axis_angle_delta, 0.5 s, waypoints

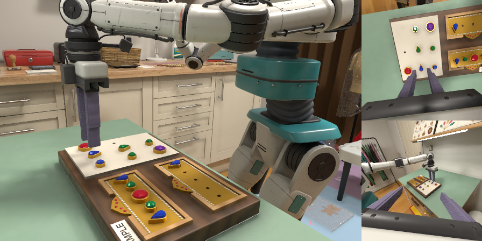R 412 -151 327, 22 90 -39, 89 -35 -30, 128. L 623 245 83, 0 0 -100, -37 93 0, 36. Base. Camera 572 832 300, -24 -93 -29, -97 24 3

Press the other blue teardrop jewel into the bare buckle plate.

left position: 0.0 -0.1 -2.8
base: 0.0 0.0 0.0
